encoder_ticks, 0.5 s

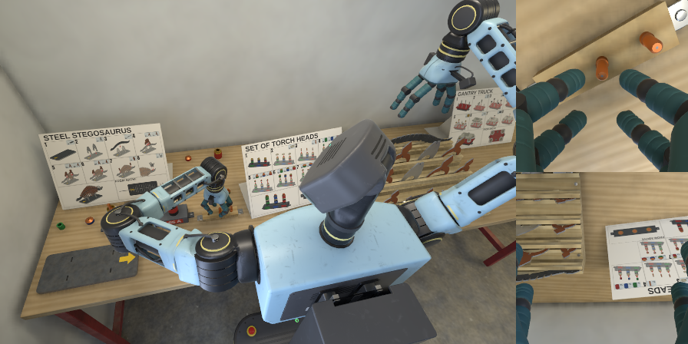R joints 7 139 24 87 144 -115 -72, 328 -342 532, 0 0 -100, 0 100 0, 112, tips 19 -66 131, 19 66 131, -19 66 131, -19 -66 131. L joints 66 57 -80 113 -106 85 -64, 424 217 65, 0 0 -100, -49 -87 0, 24, tips 19 20 131, 19 -20 131, -19 -20 131, -19 20 131. Torso joints 777. Base. Camera -176 232 922, 65 -18 -74, -21 -98 5
2132,3632,2326,3032,3682,734,1224,112,19,-66,131,19,66,131,-19,66,131,-19,-66,131,2798,2698,1133,3337,838,3016,1322,24,19,20,131,19,-20,131,-19,-20,131,-19,20,131,777,0,0,2048

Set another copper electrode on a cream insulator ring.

2132,3632,2326,3033,3682,734,1224,112,19,-66,131,19,66,131,-19,66,131,-19,-66,131,2780,2695,1122,3328,819,2994,1321,24,19,20,131,19,-21,131,-19,-20,131,-19,21,131,777,0,0,2048
